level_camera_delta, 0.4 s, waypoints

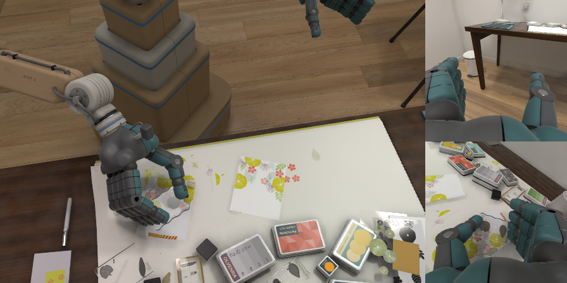R -105 792 323, 53 55 -64, -62 -25 -74, 60, tips 0 -45 179, 43 40 183, 14 40 183, -14 40 183, -43 40 183. L 387 893 969, 50 22 -84, -86 -3 -52, 156, tips 0 97 180, 43 -93 183, 14 -93 183, -14 -93 183, -43 -93 183. Camera 1610, 0 86 51, 100 0 0

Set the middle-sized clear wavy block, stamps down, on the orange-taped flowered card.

R500510500500500500485t500530492i500488498m500488498r500488498l500488498 L500500500500500500500
